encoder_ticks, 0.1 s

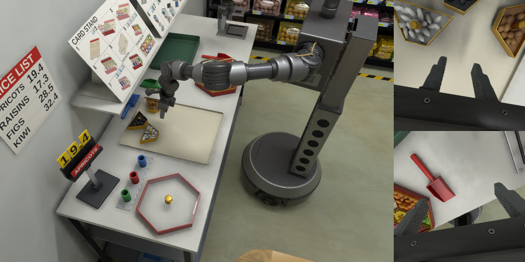R joints 111 25 -115 85 -75 20 159, 589 -240 204, 0 0 -100, -17 -98 0, 110. L joints 102 44 -126 72 -57 9 -48, 633 476 100, 20 4 -98, 20 -98 1, 42. Torso joints 751. Base. Camera 69 1313 1186, 26 -57 -78, -91 -41 -1
3308,2331,735,3018,1194,2274,3856,110,3209,2553,618,2869,1400,2147,1505,42,751,0,0,2048

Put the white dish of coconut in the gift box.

3306,2330,734,3017,1195,2273,3856,110,3170,2560,623,2724,1425,2201,1358,42,753,0,0,2048
